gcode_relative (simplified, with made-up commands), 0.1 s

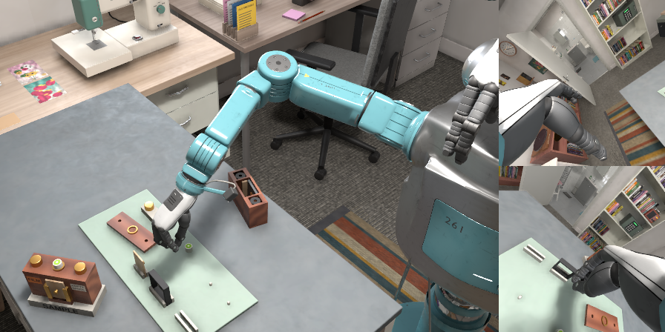R 567 -487 124, 2 0 -100, 98 -20 2, 0, tips 15 41 124, 24 50 125, 7 50 125. L 437 7 614, 11 0 -99, -99 0 -11, 96, tips 15 12 123, 21 -106 124, 4 -106 125. Base. Camera 1042 165 1048, -56 -50 -66, -67 75 -1

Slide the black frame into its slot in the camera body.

T1 G91 G1 X3.6 Y0.3 Z-1.0 A0.0 B0.1 C0.2 S0.0
